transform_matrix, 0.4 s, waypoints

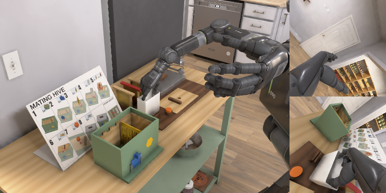R 488 -404 115, 17 -19 -97, 72 69 -1, 52, tips 15 1 124, 15 92 125, 6 43 74, -10 40 66, -21 39 60. L 466 348 669, 93 -32 16, -34 -93 16, 96, tips 15 12 123, 21 -106 124, 4 -106 125, -13 -107 122, -28 -104 102. Camera 655 825 889, -10 -84 -53, -99 12 0
right matrix: -0.672 0.720 0.172 0.488 0.695 0.694 -0.190 -0.404 -0.256 -0.008 -0.967 0.115; gripper: 0.052; thumb: 0.015 0.001 0.124; index: 0.015 0.092 0.125; middle: 0.006 0.043 0.074; ring: -0.010 0.040 0.066; little: -0.021 0.039 0.060
left matrix: -0.092 -0.344 0.934 0.466 0.204 -0.925 -0.320 0.348 0.975 0.161 0.155 0.669; gripper: 0.096; thumb: 0.015 0.012 0.123; index: 0.021 -0.106 0.124; middle: 0.004 -0.106 0.125; ring: -0.013 -0.107 0.122; little: -0.028 -0.104 0.102

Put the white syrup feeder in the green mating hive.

right matrix: -0.672 0.720 0.173 0.488 0.695 0.694 -0.190 -0.404 -0.256 -0.007 -0.967 0.115; gripper: 0.067; thumb: 0.012 -0.010 0.124; index: 0.021 0.103 0.125; middle: 0.006 0.044 0.074; ring: -0.010 0.041 0.066
left matrix: -0.091 -0.344 0.935 0.467 0.205 -0.925 -0.320 0.348 0.974 0.163 0.155 0.669
